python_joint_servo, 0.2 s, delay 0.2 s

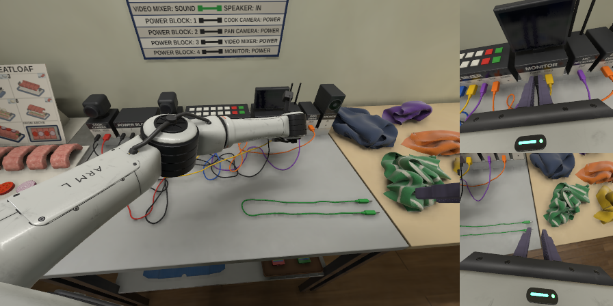R joints 101 86 -94 129 -106 73 45, 449 -360 166, 50 0 -86, 0 -100 0, 28. L joints 80 -11 -101 39 -142 65 87, 734 3 72, 75 23 -63, 29 -96 0, 11. Torso joints 392. Base. Head 13 45. Camera 147 18 504, 69 15 -70, 22 -98 0
right.servo_j([1.761, 1.507, -1.643, 2.253, -1.851, 1.274, 0.793])
right.gripper.move(0.028)
left.servo_j([1.397, -0.199, -1.759, 0.682, -2.485, 1.133, 1.512])
left.gripper.move(0.011)
torso.move(0.392)
base.move(0.000, 0.000, 0.000)
head.move(0.219, 0.784)

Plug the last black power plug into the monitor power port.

right.servo_j([1.762, 1.507, -1.642, 2.254, -1.850, 1.275, 0.793])
left.servo_j([1.399, -0.176, -1.769, 0.734, -2.506, 1.149, 1.546])
left.gripper.move(0.000)
head.move(0.216, 0.784)
